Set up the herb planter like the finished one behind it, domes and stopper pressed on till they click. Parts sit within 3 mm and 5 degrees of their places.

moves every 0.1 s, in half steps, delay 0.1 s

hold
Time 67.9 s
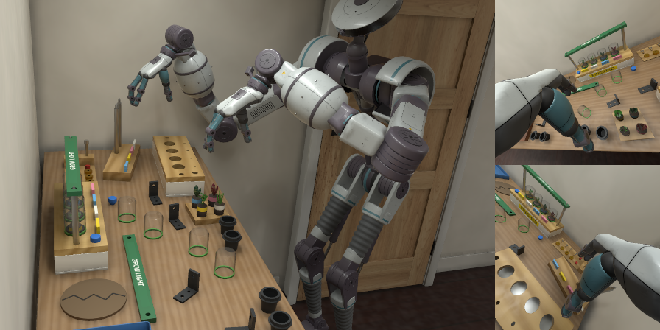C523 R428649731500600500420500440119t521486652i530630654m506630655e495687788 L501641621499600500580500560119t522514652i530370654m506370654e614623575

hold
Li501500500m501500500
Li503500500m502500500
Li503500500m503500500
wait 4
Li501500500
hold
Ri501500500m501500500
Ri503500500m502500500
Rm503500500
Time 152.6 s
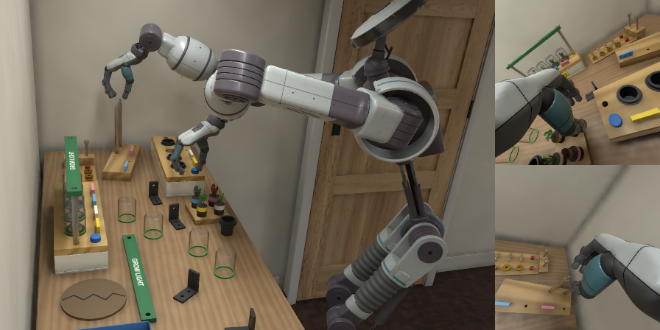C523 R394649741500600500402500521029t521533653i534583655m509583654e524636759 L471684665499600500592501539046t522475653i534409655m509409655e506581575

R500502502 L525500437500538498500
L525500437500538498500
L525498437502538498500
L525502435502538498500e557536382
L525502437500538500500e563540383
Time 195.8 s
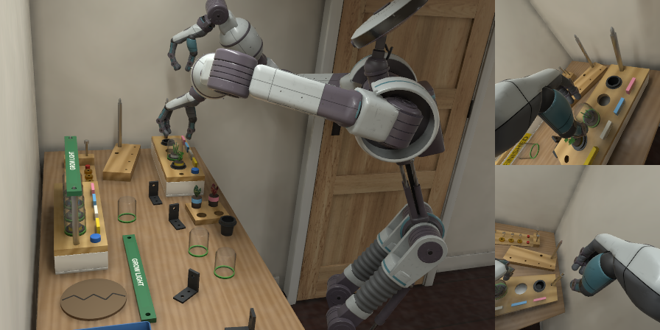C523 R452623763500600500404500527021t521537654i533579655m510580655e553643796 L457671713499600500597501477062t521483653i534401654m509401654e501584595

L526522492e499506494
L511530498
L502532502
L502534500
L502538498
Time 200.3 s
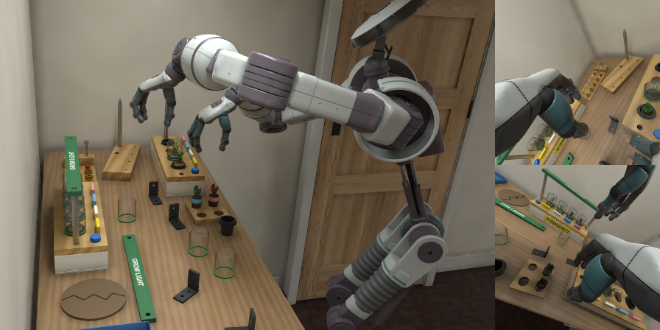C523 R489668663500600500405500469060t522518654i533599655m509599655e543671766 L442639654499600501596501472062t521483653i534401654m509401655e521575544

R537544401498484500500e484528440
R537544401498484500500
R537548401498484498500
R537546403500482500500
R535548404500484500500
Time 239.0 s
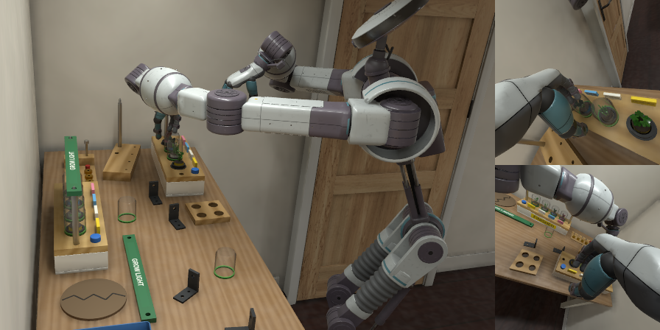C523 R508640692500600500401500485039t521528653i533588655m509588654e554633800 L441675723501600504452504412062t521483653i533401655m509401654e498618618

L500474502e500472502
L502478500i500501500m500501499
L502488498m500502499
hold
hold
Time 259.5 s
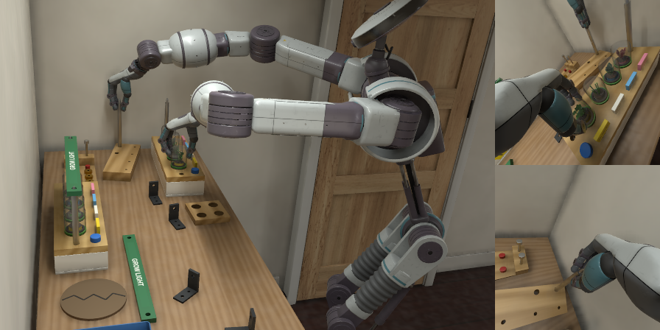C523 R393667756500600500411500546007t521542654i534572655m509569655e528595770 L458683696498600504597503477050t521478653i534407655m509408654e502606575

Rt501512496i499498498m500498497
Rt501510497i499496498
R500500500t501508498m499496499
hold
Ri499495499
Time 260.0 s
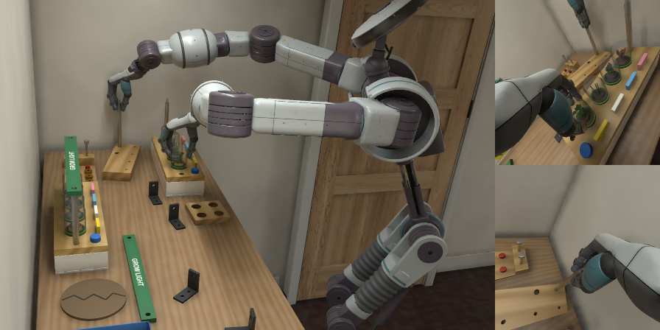C523 R393667756500600500411500546004t522546653i534573654m508568654e528595770 L458683696498600504597503477050t521478653i534407655m509408654e502606575

Lt501493499i499504499m500503499
Lt500498500i500501500m500501500
Ri499494498 L498500500t500501500i500499500m500499500
hold
Li500499500m500499500
Rt500506499i499496499m501500500 Lt500501500i500499500m500499500
Lt500503500i500497500m500497500
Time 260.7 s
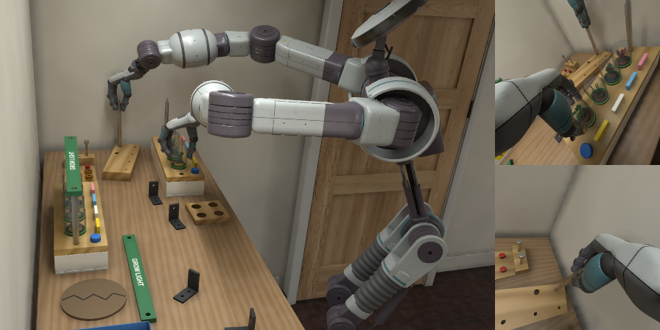C523 R393667756500600500411500546004t522546653i534573655m508568654e528595770 L457683696498600504597503477054t521480653i535406655m509406654e502606575

Lt500506500i500494500m500494500
Ri499495498 Lt500504500i499495500m500495500
Lt501501500
Li499500500
hold
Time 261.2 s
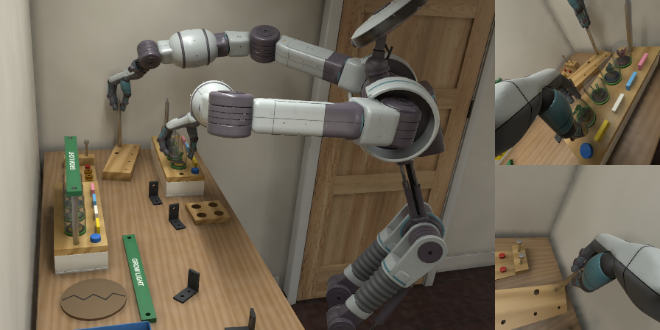C523 R393667756500600500411500546005t522546653i534574655m509569654e528595770 L457683696498600504597503477064t521484653i534400655m509401655e502606575

Lt500499500
Rt501506498m500498500
Ri499494498m500498499 L500498500e500490502
L500482500
Rt500507497 L502462500
Rt500507498 L506446499
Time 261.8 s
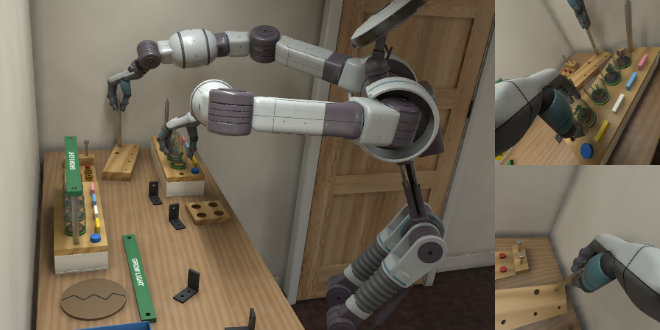C523 R393667756500600500411500546004t522546653i534573654m509568654e528596770 L457682696498600504597503477063t522484653i533401655m509400655e502604575

L514440498e505464495
Rt501508498 L534460492496500499500e505468493
L553488487e506480491
L544512489496500497500e501502492
L523524494e498512498
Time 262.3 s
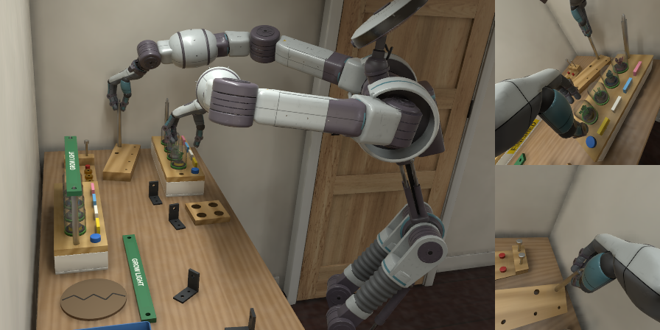C523 R393667756500600500411500546004t522546653i534573654m509568654e528596770 L464671694498600503597502477063t522483653i533401655m509400655e503597573

Ri498494498 L509534497e497516504
L500530500
L500534500
L502540498i501499500
L500538500i501499500
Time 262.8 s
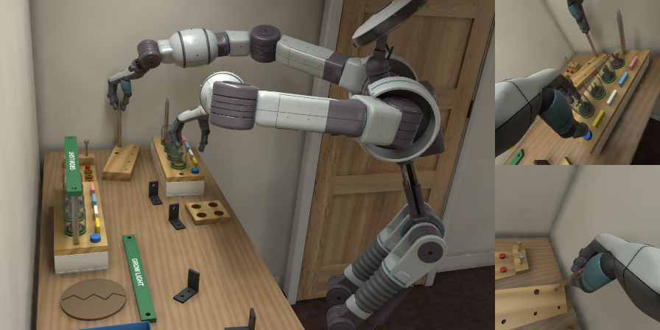C523 R394667756500600500411500546004t522546653i533573654m509568654e528596770 L467675694496600503597505477062t522483653i533402655m509401654e503600572

L498536500
L498522500i501499500
L500506500m501499502
L498492500
L498480502e501480504
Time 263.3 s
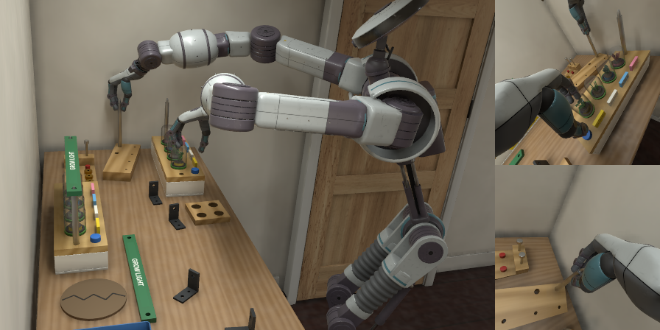C523 R393667756500600500411500546004t522546653i533573654m509568654e528596770 L467675694496600503597505477062t522483653i534401654m509401654e503600572

L500474502m500499502
L500478500m499500500
L500490498
hold
Lm500500499
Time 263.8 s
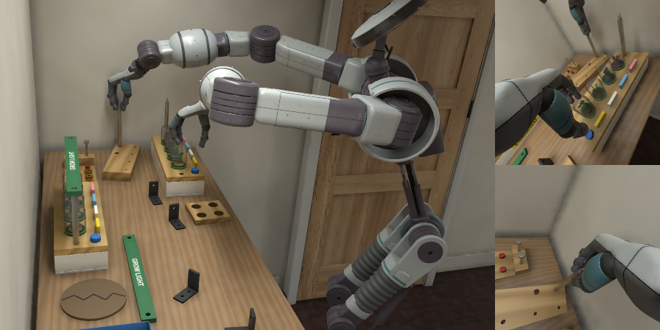C523 R393667756500600500411500546004t522546653i533573654m509568654e529595770 L467670694499600502597501477063t522483653i534400654m509401655e503597572

hold
R500498500 L500502498t500498500i499502501m500502500
R502482500 L504500478500498500500t500495500i499505500m500505500
R502464500e502476498 L506500452500494500500
R500448498 L508500420500492500500t500495500i500505500m500505500e524496433
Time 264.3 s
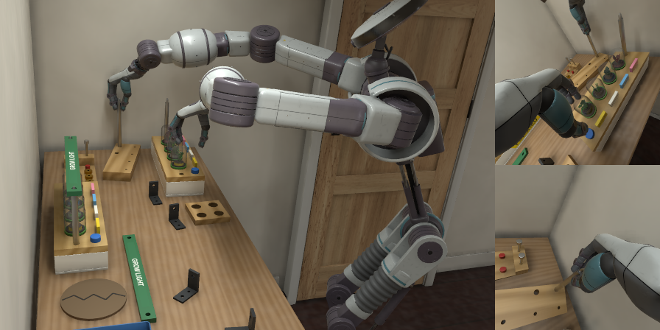C523 R393665756500600500411500546004t522546653i533573654m509568654e529593770 L467671691499600502598501478056t522481653i533404655m509404655e505597568

R501438496 L511500398500490500500t500499500i500501500m500501500e533498414
R501426496 L509500386500488500500t500496500i500502500m500502500e543498402
R501414492 L508502384500488500500t500498500e549502403
R504420462500496500500 L507502386498488498500t500498500i500502500m500502500e553502406
R510448429500492498500 L508508384498486498500i500501500m501500500e557508406
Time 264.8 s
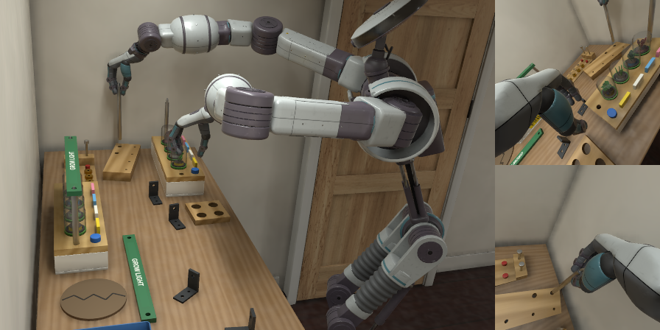C523 R393646755499600500411499546004t522546653i533573654m509568654e530584769 L470670663498600502599502488048t522476653i533407655m509408654e516597543

R509468402500488498500 L502504385498486500500t499500500e560508411
R510486392500486500500 L500504384498488500500e566510414
R513504389500486500500 L498508384498488498500e569512418
R512498393500488500500 L493506385500488500500m499500500e574510421
R518508394498488498500 L495512386498488500500e576516424
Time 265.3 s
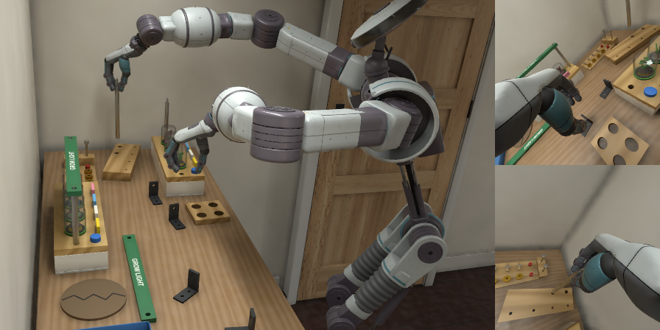C523 R396640729500600501407499536004t522546653i533573654m509568654e528579763 L470672632499600501600501500048t521476654i533408655m510408654e534600520

R524506395498486500500 L489510387500486500500e577516430
R534500396498486500500 L485510388500486498500e573514442
R548506401500484500500 L483516387498488498500e570518447
R562502411500484500500 L479516389498488500500e569518451
R574502423498484498500 L474518390498486500500e562518460
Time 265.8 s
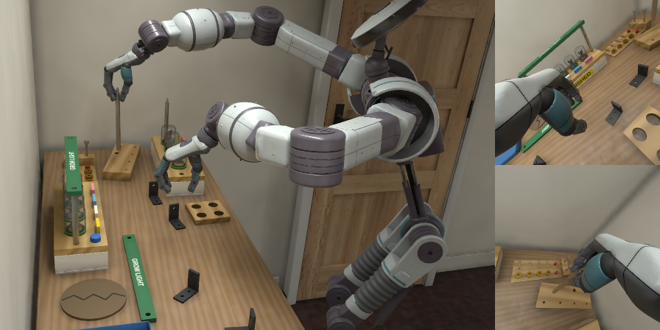C523 R404642704500600501403499525004t522546653i533573654m509568654e528576760 L467675605500600501600500510048t521476654i533408655m509408654e550603506

R584492435498484498500 L468516393500486502500e554512469
R596502448498486498500 L465526397500488500500e545516475
R602500461498486498500 L461524396500488500500e538514480
R603492469498486500500 L457522395498488502500e531508485
R608500476498486498500 L461532398498488502500e527510486
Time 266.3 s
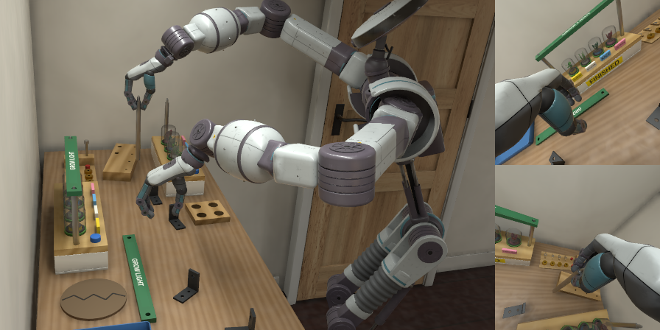C523 R430641686499600500400499510004t522546653i533573654m509568654e536568770 L457681573500600501597500522048t521476654i533408655m509408654e566608497

R607494478498488498500 L462538402500488502500
R607498480499488496500 L468560413500490500500
R603496481500488498500e532490536 L471574430498492500500
R584504484500490498500e526490527 L481578458
R561510490498492498500i499493498m500499500e518492515 L491568482500498502500
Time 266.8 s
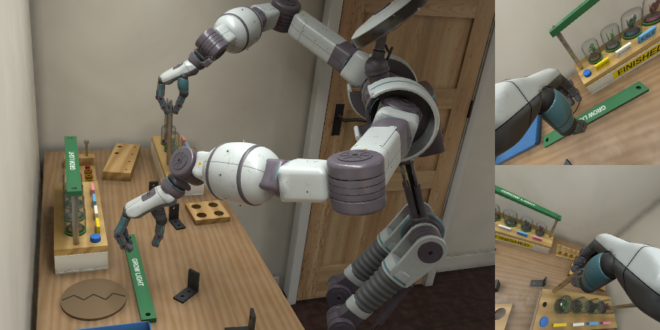C523 R458641681499600500400499498004t522546653i533573654m509568654e545565780 L449695551500600501595499531048t521476654i533408655m509408654e567611497

R531518495e507502509 L499548496
R512516500 L500528500
R502512500500500498500 L500512500
hold
R500500500500500498500 L500500500
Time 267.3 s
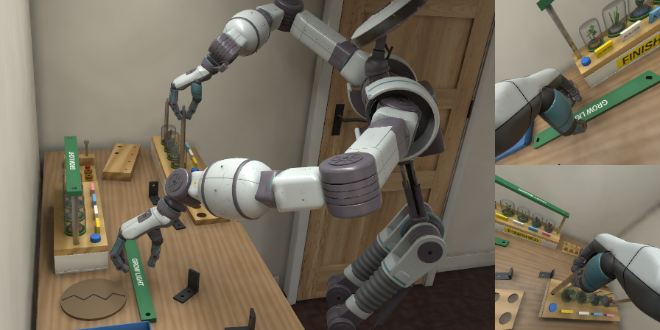C523 R464644680500600500400500496004t522546653i534573654m509568654e546566781 L448705549500600501595500531048t521476654i533408655m509408654e566613497

hold
hold
hold
R502506502502500502500
R503514505501500504500
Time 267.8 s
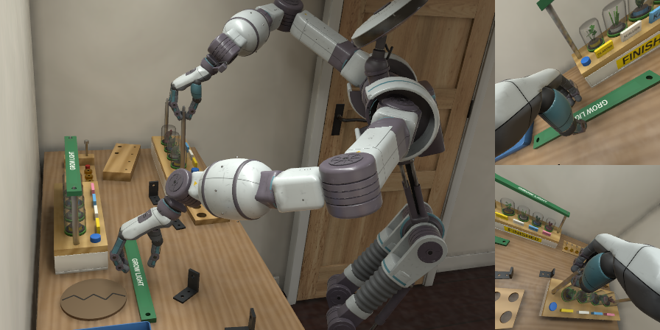C523 R464644680500600500400500496004t522546653i534573654m509568654e546566781 L448705549499600501595500531048t521476654i533408655m509408654e566613497

R503516505501500504500
R502516502
R502516500
R502520500
R500528500
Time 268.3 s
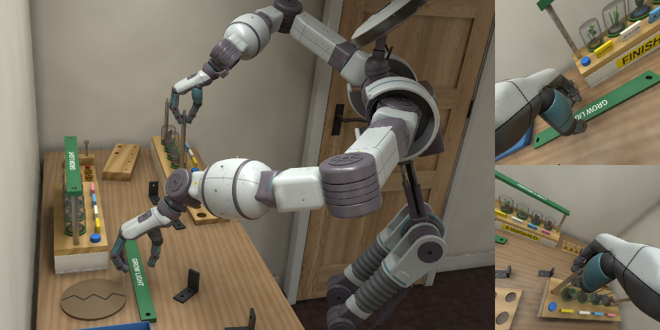C523 R464648680498600501400498496004t522546653i534573654m509568654e545568782 L448704549499600501595500531048t521476654i533408655m509408654e566613497

R500540500e489516494
R500546500e490514496
R500544500
R500542500
R500540500
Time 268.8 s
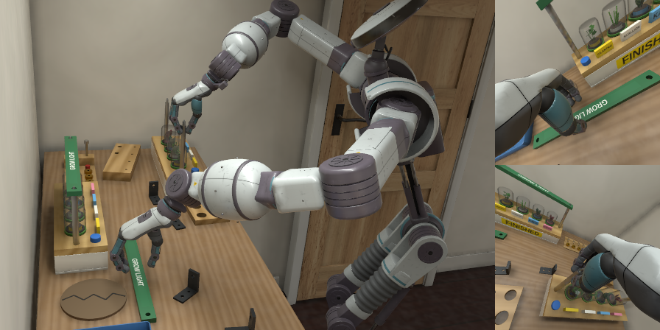C523 R465658680498600501400498496004t522546653i534573654m509568654e543572781 L448705549499600501595500531048t521476654i533408655m509408654e566613497

R500532500
R500520500
R500510500
L500500500
hold
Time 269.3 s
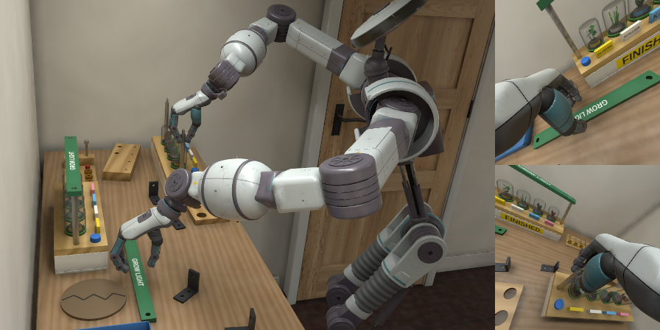C523 R465665680498600500400498496004t522546653i534573654m509568654e541576781 L448704549499600501595500531048t521476654i533408655m509408654e566613497

hold
Rt501506498i499495498 L497512506
Rt500502499i500498499m500499500 L496526511
Rt500499500i500501500m500501500 L496532511
L496530510t500498500i500501500m500502500
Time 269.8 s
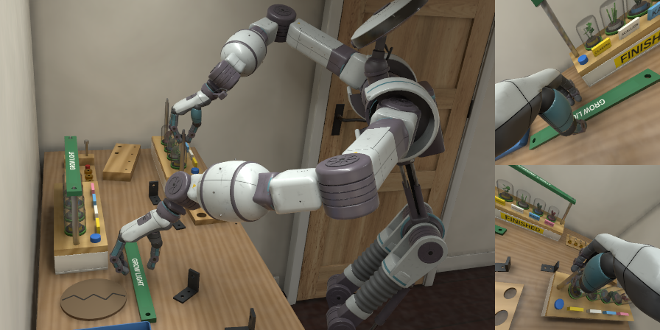C523 R465665680498600500400498496006t522545653i534574654m509568654e541576782 L448709551500600501595500531048t521476654i533408655m509408654e564614498

R500500500t500499500i500501500m500502500 L497522504t500494500i500505500m500505500e489498506
Rt500499500i500501500m500502500 L500518500t500491500i500508500m500508500
Rt500497500i500503500m500504500 L500508500t500489500i500510500m500510500
R500498500t500498500i499502500m500502500 Lt500500499i501500500m501500500
R500480500t500496500i500504500m500506500 Lt501498499i500499500m500499500
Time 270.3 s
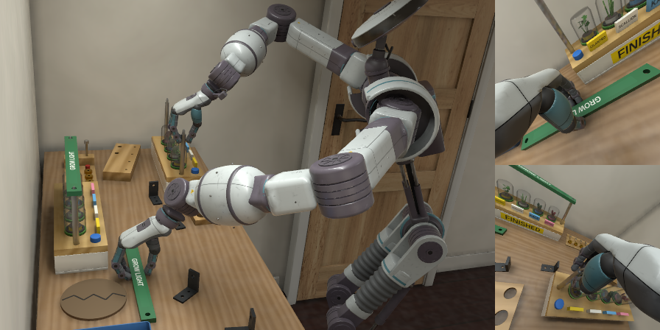C523 R465665680498600500400498496011t521542653i534577655m509572654e541576781 L447712552499600501595500531033t521469654i534416655m509416655e562614499

R500462500t500494500i500506500m500508500 L500502500t501494498i500501499m500500499
R500446500i500504500e514468500 Lt501491498i499503499m500503498
R500438500t500496500e516462499
R500428500i500499500e517462497 Lt500492499i499505499m500504499
R506430499m500501500e520466503
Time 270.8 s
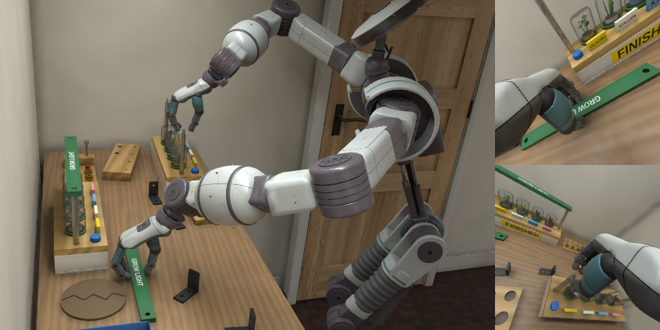C523 R465651680498600500400498496025t521536653i534582655m509580654e545569782 L447713552499600501595500531032t522467653i533415654m509415654e562615499

R533456496500494500500e522478512
R566498491500488498500e523494522
R585540490500486498500e516516527
R585558490500486498500e510522524
R587570489498486498500e508528526
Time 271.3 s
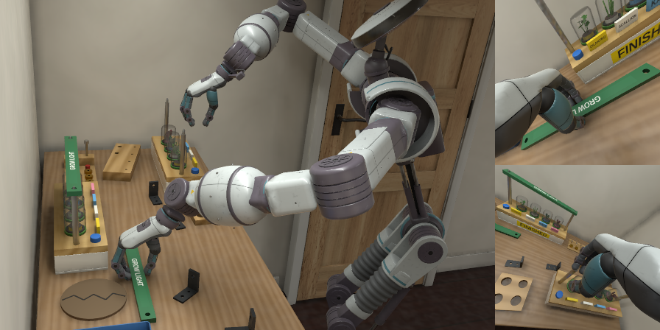C523 R481652679498600501401498487025t521535653i534581655m509581654e550568787 L448712552499600501595500531032t521467653i533415654m509415654e562615499

R590566487498484498500e506528521
R591564489499484496500e505530519
R585564490501486496500
R560560492500490498500
R536556494500494498500
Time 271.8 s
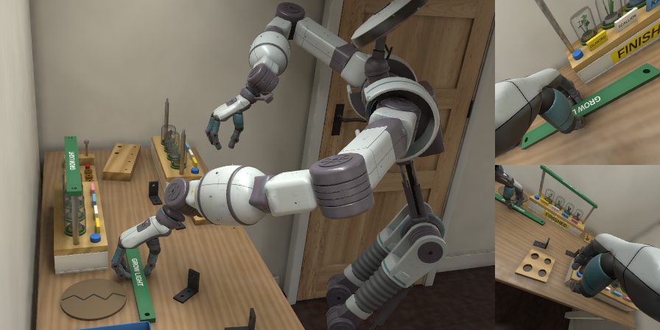C523 R502669676499600500403499474025t521535653i534581654m509581654e550577791 L448712552499600501595500531032t521467653i533415654m509415654e562615499

R514544498e489526502
R504528499e492512499
R500512500e496504499
Re500502500
hold
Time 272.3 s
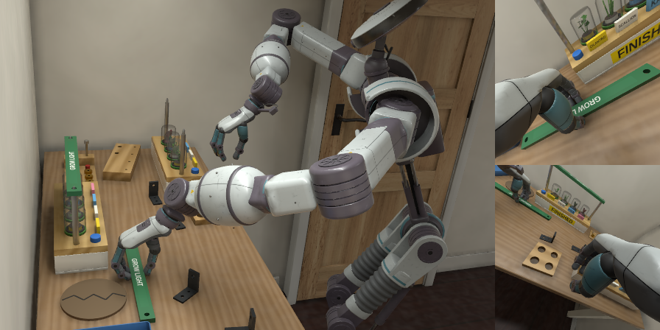C523 R505675676500600500404500473025t521535653i534581655m509581654e548581791 L447712552500600501595500531032t521467653i533415654m509415654e562614499

hold
L500480500t501491498i500505499m500505499
L500454500t501488497i500506499m499506498
L500422500
L500400500498500500500t501487497i499507499m500507498
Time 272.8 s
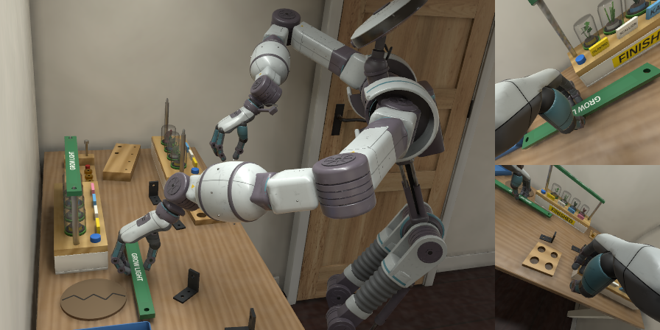C523 R504675676500600500404500473025t521535653i534581655m509581654e548581791 L447706552499600501595500531031t521467653i534415654m509415654e564614499

L500386500m500507498e522474490
R500500500 L500386502e515470493
L499388506500502500500
L500392512500506500500
L499388528500514500500
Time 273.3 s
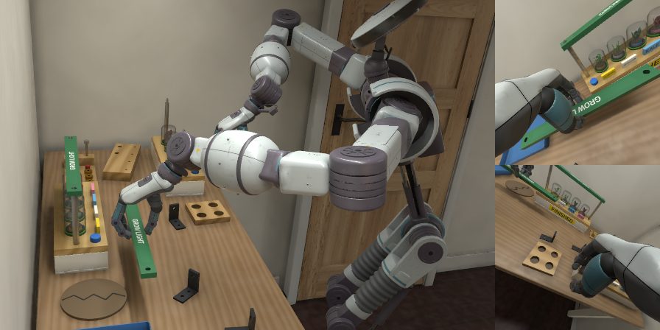C523 R504676676501600500404501473025t521535653i534581655m509581654e548581791 L448678552499600500595501530031t521467653i533415655m509415654e569608496

L501396541500522498500
L500406557500530498500
L499418567500536500500e482474509
L500430571500538500500e480472513
L500440571500538500500
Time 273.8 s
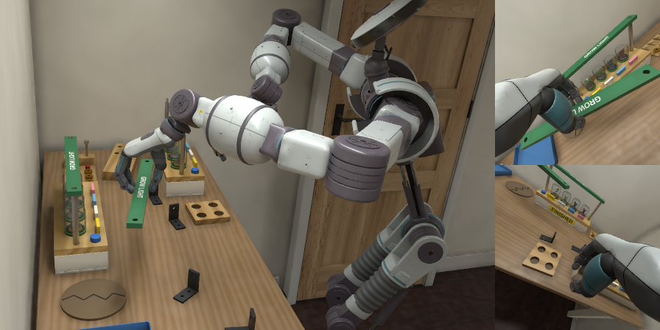C523 R504675676500600500404500473025t521535653i534581655m509581654e548581791 L448651568499600500600501502031t521467653i533415655m509415654e567601498

L502450571500538498500
L502458571500538498500
L500460569502538500500
L500464571502538500500e469480517
L500468569502536500500e468480521
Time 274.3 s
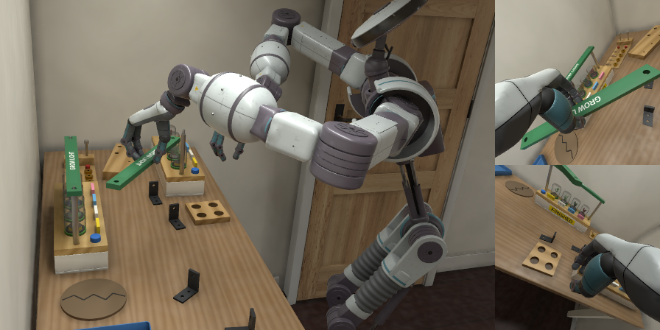C523 R504675676500600500404500473025t521535653i534581654m509581654e548581791 L448640586499600500595501468031t521467653i533415655m509415654e559597502

L502468571500536500500e467482525
L502470571500538498500e463484526
L500470571502538498500e461484528
L500472571502538500500e460486530
L500474569500538500500e458488533
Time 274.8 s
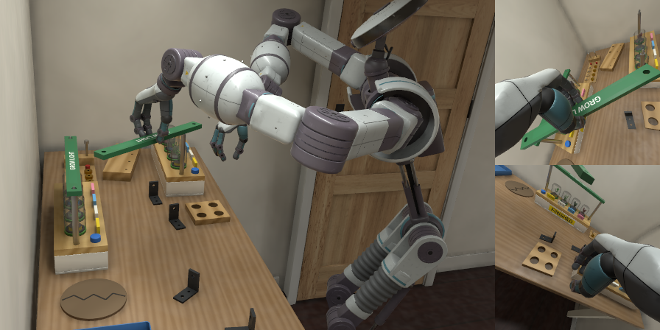C523 R504675676500600500404500473025t521535653i534581655m509581654e548581791 L448632604499600500580501440031t521467653i533415655m509415654e551593508

L502478569500538500500e455490535
L500476571502538500500e455488537
L502478571502538498500
L502482571500536498500
L502484571500536500500
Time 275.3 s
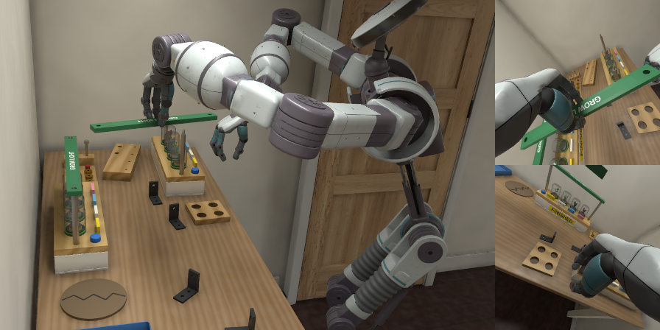C523 R504675676500600500404500473025t521535653i534581655m509581654e548581791 L449626622499600500555501416031t521467653i533415655m509415654e539590517

L500486571500538500500e453496549
L500486571502538500500e452496553
L500488571500538500500e452498557
L502490571500538500500e451500561
L502494571500538498500e453502563
